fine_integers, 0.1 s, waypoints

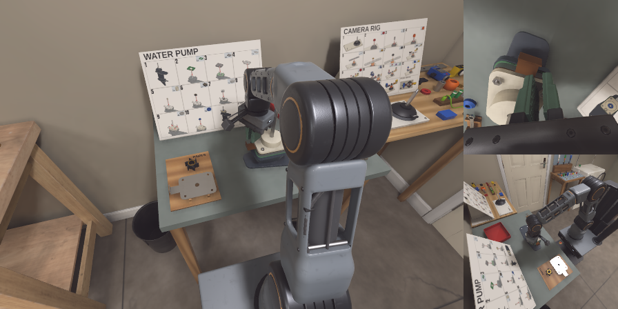R 496 -46 98, 0 1 -100, 85 53 0, 10. Base. Head -14 49. Camera 16 147 590, 64 -16 -75, -25 -97 0
49618,-4612,9845,-15213,-27468,-87,963,0,0,0,-2493,8484

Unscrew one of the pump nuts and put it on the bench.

49675,-4677,9834,-15422,-27358,-29,1507,4,0,1,-2442,8466
